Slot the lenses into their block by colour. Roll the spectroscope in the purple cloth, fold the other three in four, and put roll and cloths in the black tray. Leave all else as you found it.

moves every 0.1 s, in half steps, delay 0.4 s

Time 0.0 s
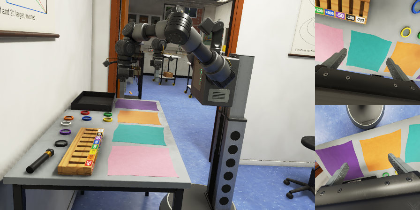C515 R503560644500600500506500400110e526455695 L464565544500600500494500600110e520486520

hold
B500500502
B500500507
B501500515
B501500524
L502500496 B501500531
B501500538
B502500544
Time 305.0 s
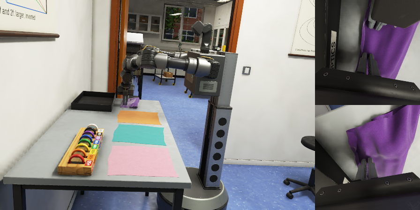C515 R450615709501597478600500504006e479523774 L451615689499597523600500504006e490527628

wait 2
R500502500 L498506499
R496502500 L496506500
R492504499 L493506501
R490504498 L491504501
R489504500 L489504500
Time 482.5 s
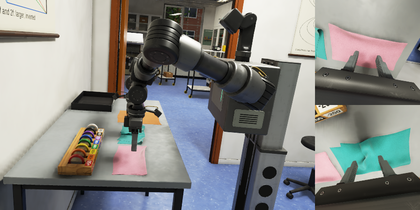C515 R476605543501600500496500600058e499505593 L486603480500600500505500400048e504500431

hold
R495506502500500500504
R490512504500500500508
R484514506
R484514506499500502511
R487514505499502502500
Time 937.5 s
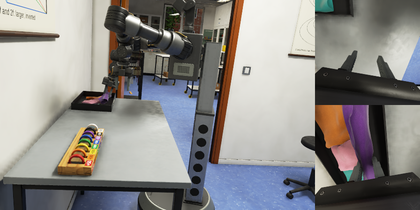C515 R418603682474597498596526509026e458506733 L455573610500600500599500489056e451480555

R500510500e500504496
R502510501e500502496
R502510501e500504496
R500510500
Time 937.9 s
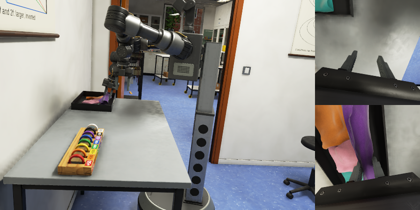C515 R419606682474597498596526509026e458508733 L455573611500600500599500489056e451480555

R500510500
R502510501
R500510500
R500508500
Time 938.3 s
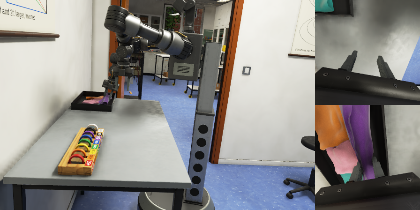C515 R419608682474597498596526509026e458509732 L455573610500600500599500489056e451480555

R500508500
R500506500
R502506501
R502506501
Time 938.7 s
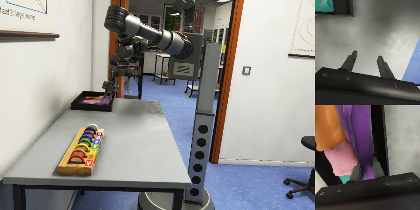C515 R419610682474597498596526509026e458511732 L455573610500600500599500489056e451480555

R500506500
R500504500
R502504501
R500500500
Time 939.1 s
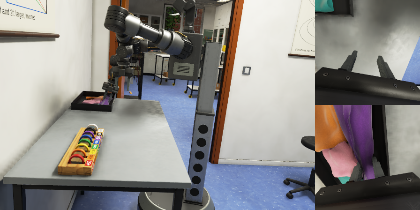C515 R419612682474597498596526509026e458512731 L455573610500600500599500489056e451480555

hold
hold
hold
hold
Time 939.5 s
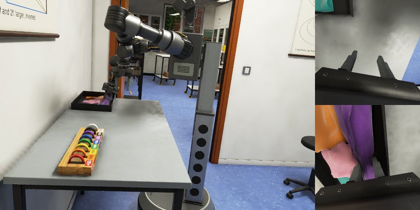C515 R419613682474596498596526509026e458513731 L455573610500600500599500489056e451480555

hold
R500498500498500499490
R500498500498502499507
hold
R500498500500500500510
R500498500500500500509
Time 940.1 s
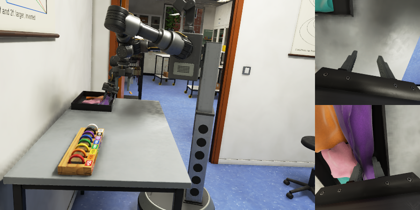C515 R419613682474597498596526509026e458513731 L455573610500600500599500489056e451480555

R497498501
hold
R498498499500500500507
R498498499
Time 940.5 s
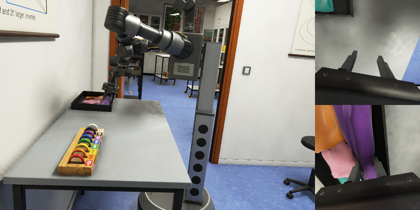C515 R419612682474597497596526508036e458513732 L455573611500600500599500489056e451480555

R498498499500500500510
hold
R498498499
R499494502501500498500
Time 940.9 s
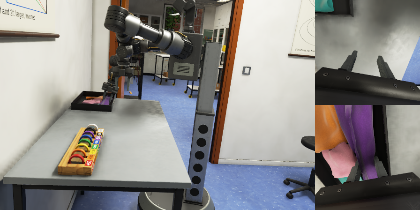C515 R418612682475597497596526508036e458513731 L455573611500600500599500489056e451480555

R502492501
R502490501499500497500
R502486501500500496503
R502484501
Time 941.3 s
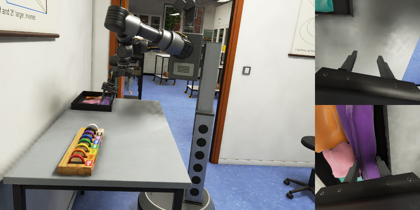C515 R418612682475597497596526508046e458513731 L455573610500600500599500489056e451480555

R503482499501500498506
R504480502502500496500
R504480502501500494500
R504478500
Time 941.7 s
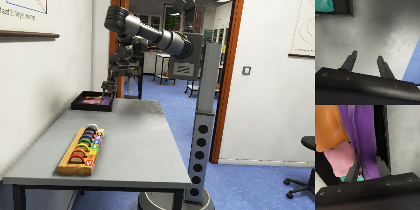C515 R418610682477597497597523508046e458511731 L455573610500600500599500489056e451480555

R504476500500500496505
R504472502500500496500
R504472502501500494500
R504470500502500494500
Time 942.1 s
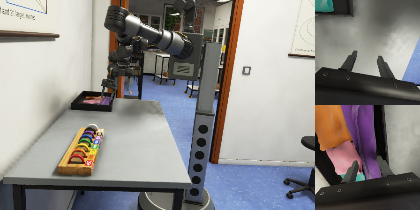C515 R419606682480598498598521508052e457508731 L455573610500600500599500489056e451480555

R504468500502500494504
R506468501501500494500
R506466502501500494503
R504462500500500496500
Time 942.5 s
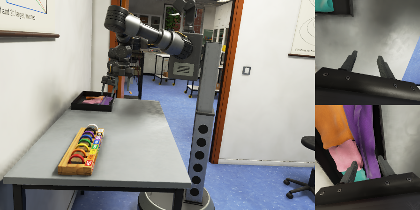C515 R419600683483599498598517508057e458504732 L455573611500600500599500489056e451480555

R504460500501500494500
R506460501501500494500e503466497
R504462500501500494500
R504476502
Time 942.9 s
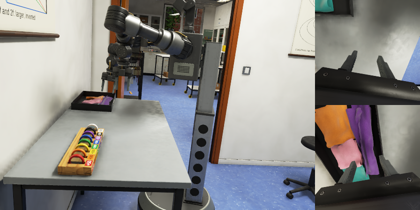C515 R420593683487599499599513508064e458500732 L455573610500600500599500489056e451480555

R502490501501500498503
hold
hold
hold
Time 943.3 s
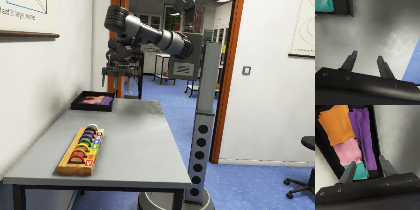C515 R421584682491600499599509508064e458493731 L455573610500600500599500489056e451480555

R500500500
hold
hold
R508490506499500497503
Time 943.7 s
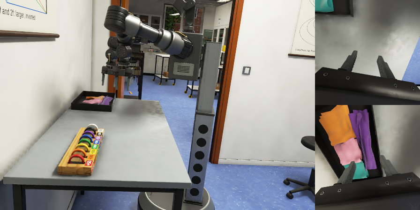C515 R422583683492600499599508508067e458492731 L455573610500600500599500489056e451480555

R518478514500500496508
R531468524501500492500
R543464531502502490511e510464533
R551464539501502492500e514460545
R557470544501502494500e517462557
R562478548500504496500e519470562
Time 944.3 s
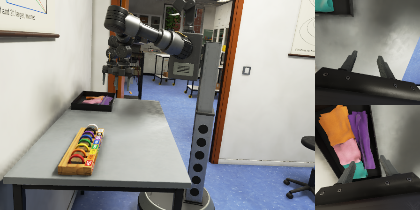C515 R423581684494600499599506508069e459491733 L455573610500600500599500489056e451480555

R565484552501504498505e520478565
R565486552500504500500e522484566
R563486551
R560488547501502498500e525482554
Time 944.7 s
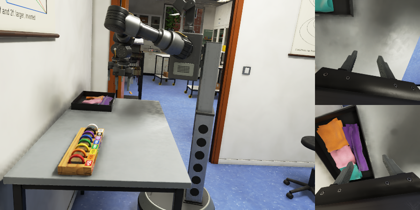C515 R434574692499600500600501507080e462483742 L455573610500600500599500489056e451480555

R554490542501502498503e527468540
R542490533501502498500e523470532
R531492524501502498500e517484527
R516498513e507498514
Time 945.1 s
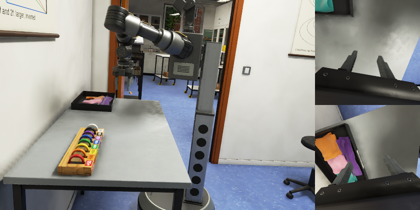C515 R448570703499600500600501504085e467479757 L455573611500600500599500489056e451480555

Re502498505
hold
R499498497500500500500
R501498498
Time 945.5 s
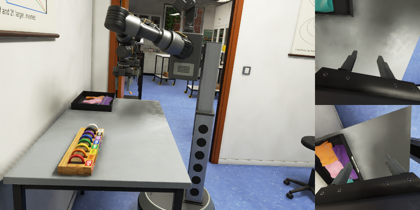C515 R457568710499600500600501503088e471474764 L455573610500600500599500489056e451480555

hold
hold
hold
hold
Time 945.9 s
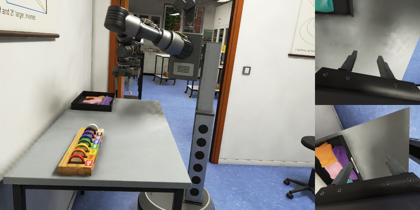C515 R458568710500600500600500503088e472474764 L455573611500600500599500489056e451480555

hold
hold
hold
hold
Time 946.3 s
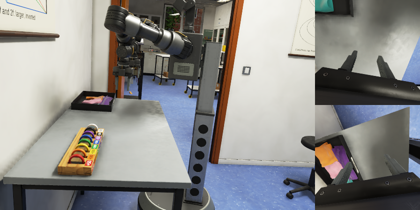C515 R458568710500600500600500503088e472474764 L455573611500600500599500489056e451480555

hold
hold
hold
hold
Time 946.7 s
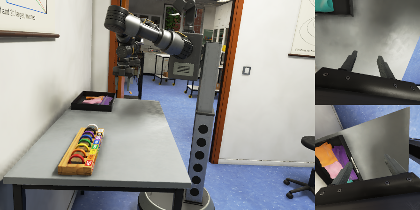C515 R458568710500600500600500503088e472474764 L455573610500600500599500489056e451480555

done
